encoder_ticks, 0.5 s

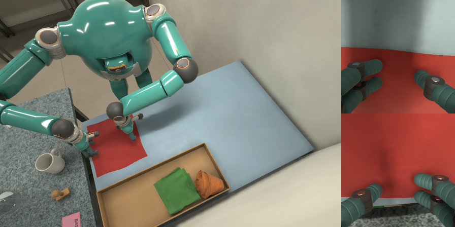R joints 93 70 -74 111 -95 80 -125, 477 -215 29, 2 0 -100, 99 13 2, 37, tips 0 -28 146, 12 27 146, -12 27 147. L joints 113 36 -88 97 -88 77 94, 453 -14 30, -1 1 -100, 99 14 -1, 37, tips 0 28 146, 12 -26 146, -12 -26 147. Torso joints 403. Base. Camera 804 137 833, -44 7 -89, 25 97 -5
3107,2850,1209,3315,971,2957,628,37,0,-28,146,12,27,146,-12,27,147,3332,2455,1043,3154,1043,2919,3113,37,0,28,146,12,-26,146,-12,-26,147,403,0,0,2048

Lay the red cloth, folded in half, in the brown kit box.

3092,2838,1201,3309,951,2942,632,37,0,-27,146,12,26,147,-12,26,147,3320,2454,1029,3152,1029,2902,3111,37,0,28,145,12,-26,146,-12,-27,147,403,0,0,2048
